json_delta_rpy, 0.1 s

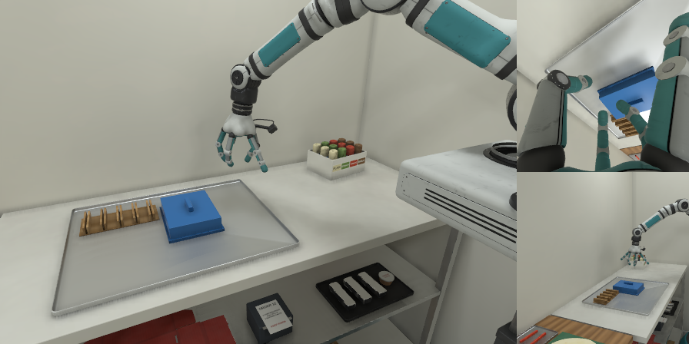R 643 368 1030, 9 12 -99, -10 99 11, 53, tips 0 -40 147, 113 -37 129, 18 25 147, -19 26 147, -112 -37 129. Base. Camera -224 679 1375, 84 -38 -39, -41 -91 0

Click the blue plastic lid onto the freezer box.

{"arm": {"position": {"x": -3.9, "y": 28.4, "z": -0.6}, "rotation": {"roll": 0.2, "pitch": -0.4, "yaw": -1.1}, "grip": 0.28, "thumb": {"thumb_x": 0.0, "thumb_y": -0.9, "thumb_z": -0.5}}}
